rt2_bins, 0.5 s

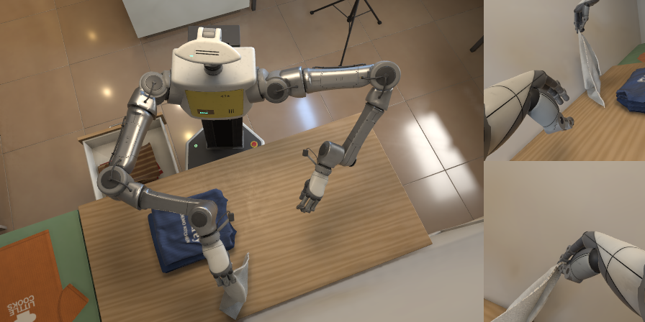R 781 45 1243, 48 15 -87, 82 26 50, 0, tips 19 53 131, 25 62 136, 6 51 131, -11 53 132. L 496 333 1061, 35 -35 -87, -89 19 -43, 37, tips 14 -24 134, 25 -77 135, 6 -78 135, -11 -78 131. Base. Camera 804 83 2459, -33 1 -94, 3 100 0

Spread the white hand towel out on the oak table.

0 128 128 128 128 128 128 255 128 128 128 128 128 128 128 128 128 128 128 128 128 127 128 128 129 127 162 128 128 128 128 128 128 128 128 128 128 128 128 128 128 128
